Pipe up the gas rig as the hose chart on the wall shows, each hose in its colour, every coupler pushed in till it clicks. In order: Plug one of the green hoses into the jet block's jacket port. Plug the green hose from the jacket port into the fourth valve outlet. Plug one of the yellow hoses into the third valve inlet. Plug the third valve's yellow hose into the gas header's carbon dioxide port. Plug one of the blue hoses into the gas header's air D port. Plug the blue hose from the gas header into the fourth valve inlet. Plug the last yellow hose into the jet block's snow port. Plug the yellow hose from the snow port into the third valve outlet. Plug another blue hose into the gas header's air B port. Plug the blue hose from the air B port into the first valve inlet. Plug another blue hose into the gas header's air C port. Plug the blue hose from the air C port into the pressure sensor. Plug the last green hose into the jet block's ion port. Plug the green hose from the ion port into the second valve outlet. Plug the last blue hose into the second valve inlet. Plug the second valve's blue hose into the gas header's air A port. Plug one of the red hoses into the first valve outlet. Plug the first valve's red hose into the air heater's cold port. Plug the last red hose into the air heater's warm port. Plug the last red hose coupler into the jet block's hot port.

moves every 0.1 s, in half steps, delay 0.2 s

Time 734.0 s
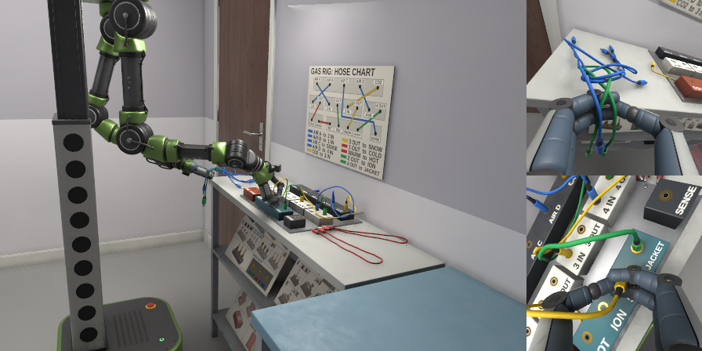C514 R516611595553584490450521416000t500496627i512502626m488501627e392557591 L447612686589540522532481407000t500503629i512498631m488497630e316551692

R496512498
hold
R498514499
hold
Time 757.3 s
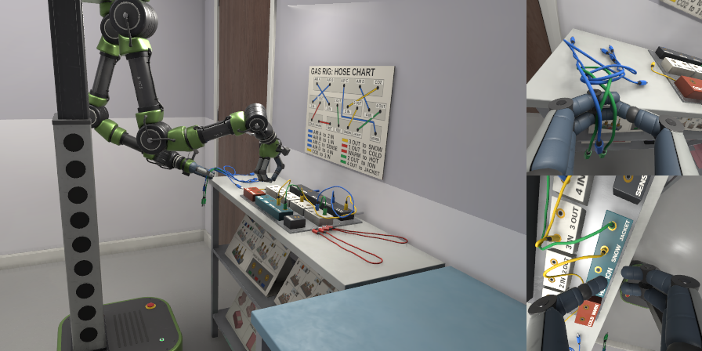C514 R507591594505600496435500424016t500483630i512517630m488515631e409556590 L447612686589540522532481407000t500503629i512498631m488497630e316551692

hold
hold
hold
hold
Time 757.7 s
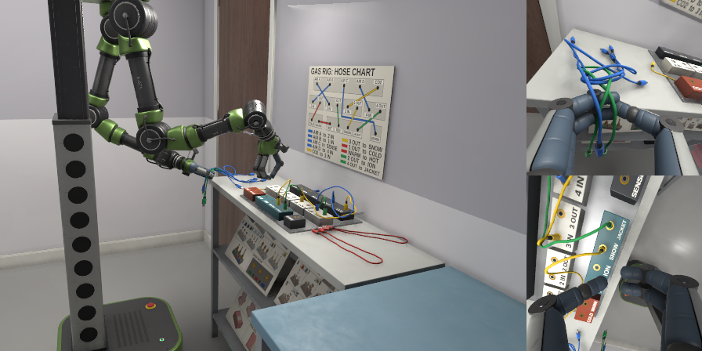C514 R506590594504600496435500424015t500483630i512516630m488515631e409556589 L447612686589540522532481407000t500503629i512498631m488497630e316551692

hold
hold
hold
hold
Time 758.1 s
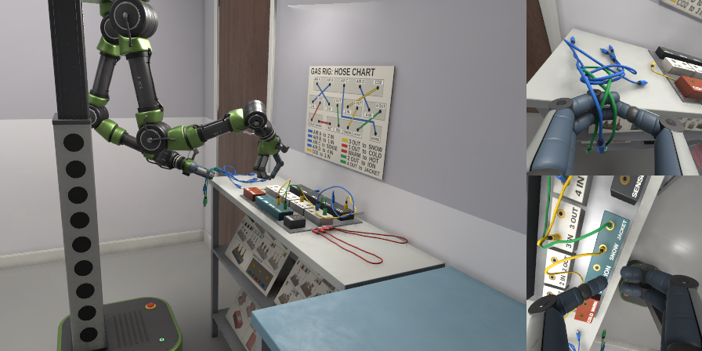C514 R506590594504600496435500424015t500483630i512516630m488515631e409556589 L447612686589540522532481407000t500503629i512498631m488497630e316551692

hold
hold
hold
hold
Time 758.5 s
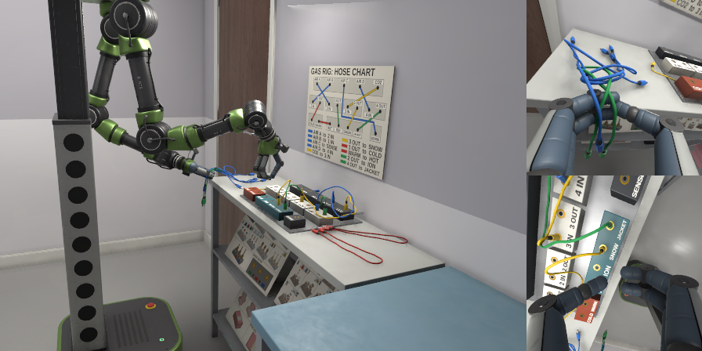C514 R506590594504600496435500424015t500483630i512516630m488515631e409556589 L447612686589540522532481407000t500503629i512498631m488497630e316551692

hold
hold
hold
hold
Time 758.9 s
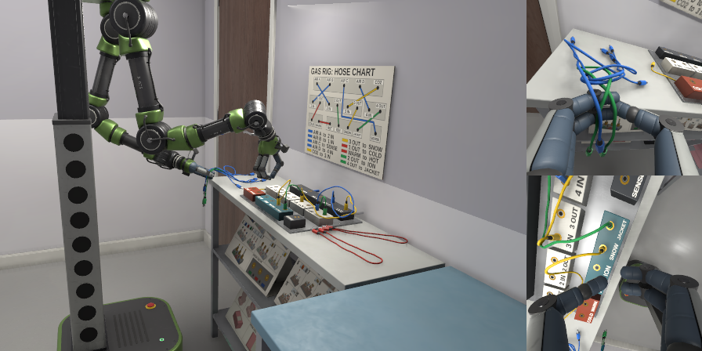C514 R506590594504600496435500424015t500483630i512516630m488515631e409556589 L447612686589540522532481407000t500503629i512498631m488497630e316551692

hold
hold
hold
hold
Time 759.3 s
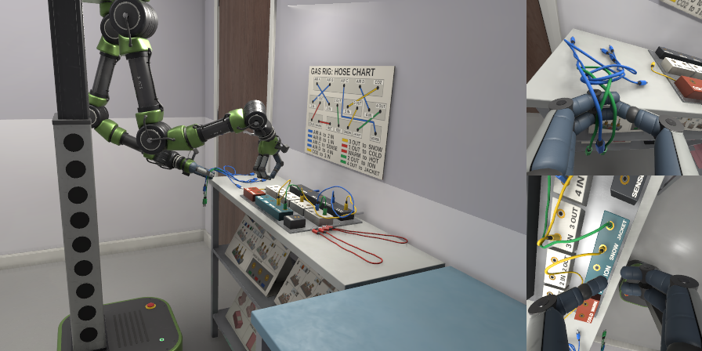C514 R506590594504600496435500424015t500483630i512516630m488515631e409556589 L447612686589540522532481407000t500503629i512498631m488497630e316551692

hold
hold
hold
hold
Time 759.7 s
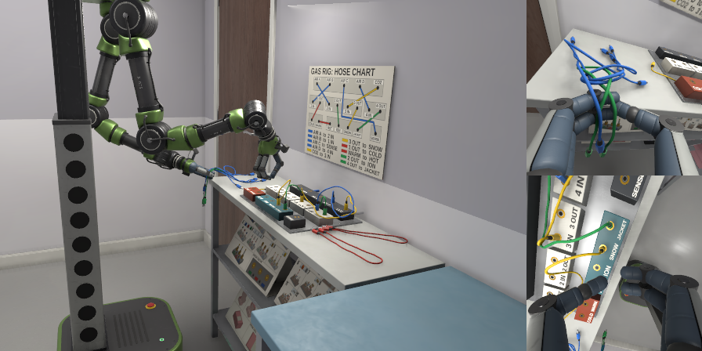C514 R506590594504600496435500424015t500483630i512516630m488515631e409556589 L447612686589540522532481407000t500503629i512498631m488497630e316551692

hold
hold
hold
hold
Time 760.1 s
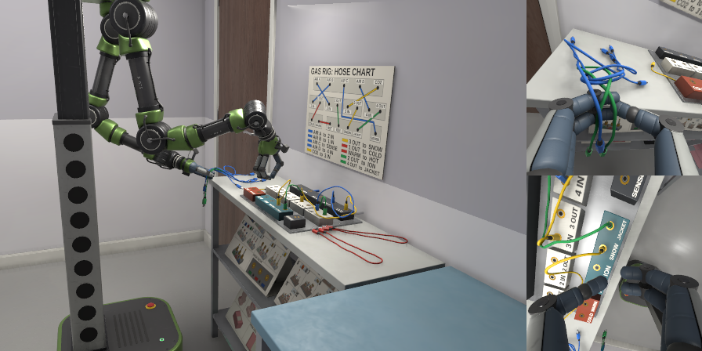C514 R506590594504600496435500424015t500483630i512516630m488515631e409556589 L447612686589540522532481407000t500503629i512498631m488497630e316551692

hold
hold
hold
hold
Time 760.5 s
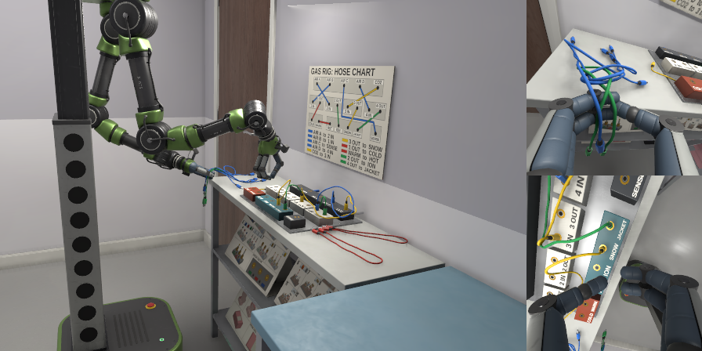C514 R506590594504600496435500424015t500483630i512516630m488515631e409556589 L447612686589540522532481407000t500503629i512498631m488497630e316551692

hold
R497474510494492499500
R497452519487484500500
R498446535476470499500
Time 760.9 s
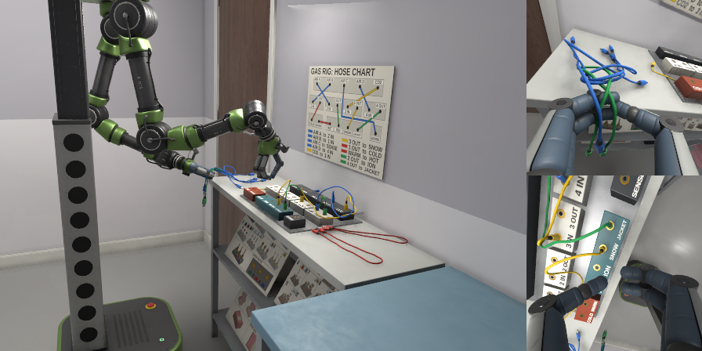C514 R506590594504600496436500424015t500483630i512516630m488515631e409556589 L447612686589540522532481407000t500503629i512498631m488497630e316551692

R500462545468460497500
R500482554462452496500
R499496555460450495500
R496506556460448495500
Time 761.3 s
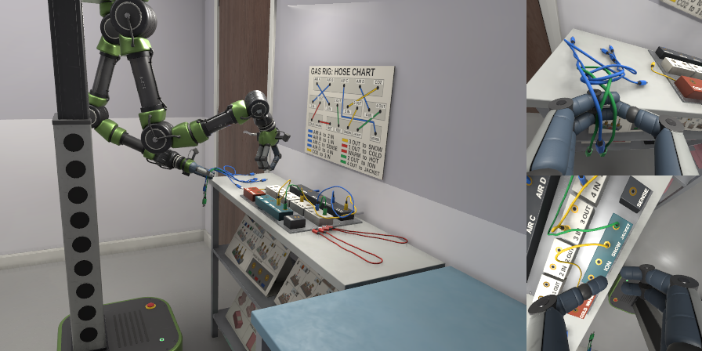C514 R506583599507598484449489414015t500483630i512516630m488515631e412556591 L447612686589540522532481407000t500503629i512498631m488497630e316551692

R497512555462446496500
R497514555462446496500
R498516553462446496500
R498516553463446497500
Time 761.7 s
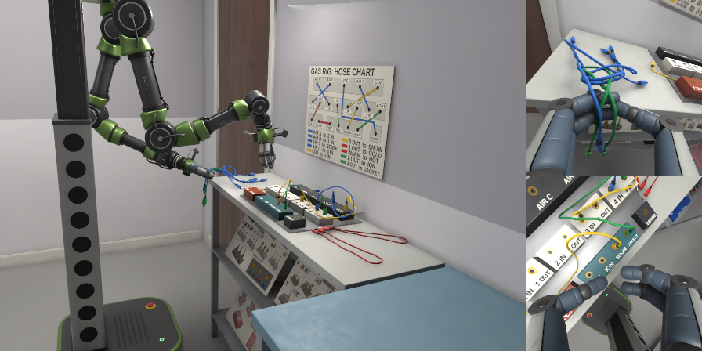C514 R507584609519591463479467408015t500483630i512516630m488515631e413555595 L447612686589540522532481407000t500503629i512498631m488497630e316551692

R498514553462446499500
R498514553464444500500
R498514553464444500500
R497514550466444501500
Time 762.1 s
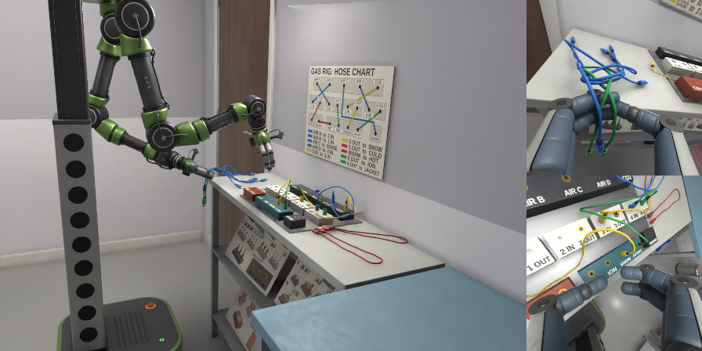C514 R507586617533581452506448415015t500483630i512516630m488515631e413555598 L447612686589540522532481407000t500503629i512498631m488497630e316551692

R497514550466444501500
R497514550467442503500
R497514550466442505500
R498514548468442506500
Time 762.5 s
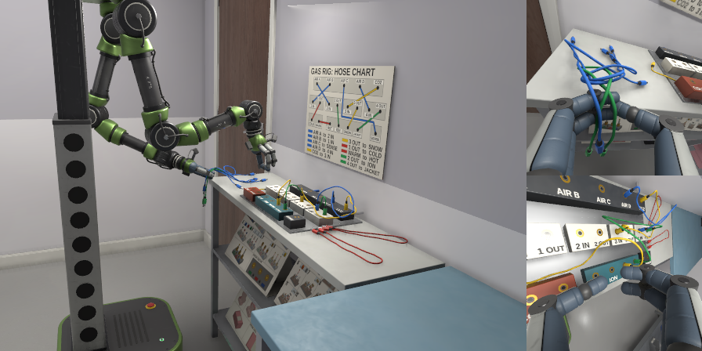C514 R507588624547573450529434430015t500483630i512516630m488515631e412555600 L447612686589540522532481407000t500503629i512498631m488497630e316551692

R498514548468444506500
R498514548468444506500
R498514548467444508500
R499516547466444510500
